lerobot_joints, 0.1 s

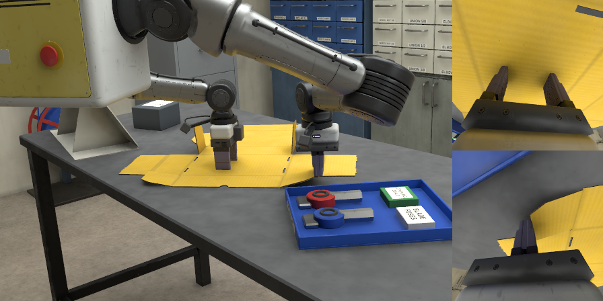R joints 20 63 -43 110 59 -82 28, 398 -391 33, 0 -1 -100, -15 99 -1, 0. L joints 61 -5 -91 66 63 -80 -9, 480 -129 15, 0 0 -100, 99 13 0, 66. Torso joints 382. Base. Camera -908 -695 484, 89 36 -28, 36 -93 -7
{"right_j1.pos": 20.3, "right_j2.pos": 63.1, "right_j3.pos": -43.1, "right_j4.pos": 110.0, "right_j5.pos": 58.6, "right_j6.pos": -81.6, "right_j7.pos": 28.3, "right_grip.pos": 0, "left_j1.pos": 60.8, "left_j2.pos": -5.2, "left_j3.pos": -91.2, "left_j4.pos": 65.7, "left_j5.pos": 62.6, "left_j6.pos": -80.0, "left_j7.pos": -8.8, "left_grip.pos": 70, "t1.pos": 381.7, "forward.pos": 0.0, "left.pos": 0.0, "turn_left.pos": 0.0}

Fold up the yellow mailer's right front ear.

{"right_j1.pos": 21.6, "right_j2.pos": 63.2, "right_j3.pos": -42.5, "right_j4.pos": 114.2, "right_j5.pos": 59.8, "right_j6.pos": -84.8, "right_j7.pos": 31.3, "right_grip.pos": 0, "left_j1.pos": 60.2, "left_j2.pos": -5.1, "left_j3.pos": -91.6, "left_j4.pos": 65.6, "left_j5.pos": 62.2, "left_j6.pos": -79.3, "left_j7.pos": -8.7, "left_grip.pos": 70, "t1.pos": 380.9, "forward.pos": 0.0, "left.pos": 0.0, "turn_left.pos": 0.0}
